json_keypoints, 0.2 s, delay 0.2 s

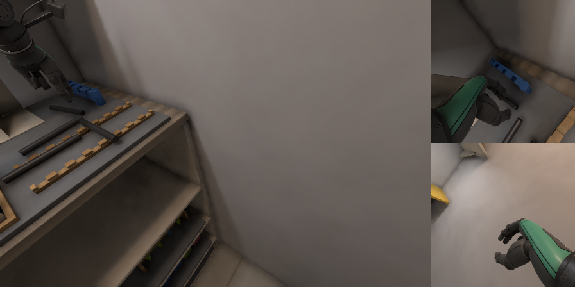R 359 -100 574, 56 31 -77, 67 37 64, 27, tips 15 26 124, 24 68 125, 6 68 125, -10 40 67, -21 39 59. L 523 597 73, -3 -10 -99, -54 -84 10, 27, tips 15 -25 124, 23 -67 125, 7 -68 125, -10 -40 66, -22 -39 60. Base. Head 22 23. Camera 236 35 264, 67 35 -65, 36 -93 -13
{"right": {"points": [291.5, -137.0, 666.1, 343.2, -108.8, 559.0, 374.6, -91.5, 588.9], "thumb": [15.2, 25.9, 124.1], "index": [23.6, 67.5, 125.3], "middle": [6.0, 67.7, 125.4], "ring": [-9.9, 40.0, 66.5], "little": [-21.0, 39.2, 59.5]}, "left": {"points": [526.9, 608.7, 192.4, 510.5, 577.2, 75.4, 535.9, 616.8, 70.7], "thumb": [14.8, -25.4, 124.4], "index": [23.2, -67.1, 124.9], "middle": [6.8, -68.4, 125.3], "ring": [-9.8, -40.4, 65.7], "little": [-21.6, -39.3, 59.6]}, "base": [0.0, 0.0, 0.000], "head": [0.389, 0.398]}

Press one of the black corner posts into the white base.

{"right": {"points": [291.6, -137.4, 666.0, 343.4, -109.1, 559.0, 374.6, -91.9, 588.7], "thumb": [15.2, 25.5, 124.3], "index": [23.6, 67.4, 125.5], "middle": [6.0, 67.9, 125.5], "ring": [-9.8, 40.2, 66.0], "little": [-21.1, 39.2, 58.9]}, "left": {"points": [525.1, 615.9, 191.8, 505.3, 593.6, 73.2, 542.2, 623.2, 70.9], "thumb": [14.9, -24.9, 124.4], "index": [23.4, -66.7, 125.0], "middle": [6.7, -69.0, 125.5], "ring": [-9.8, -40.4, 65.6], "little": [-21.4, -39.3, 59.6]}}
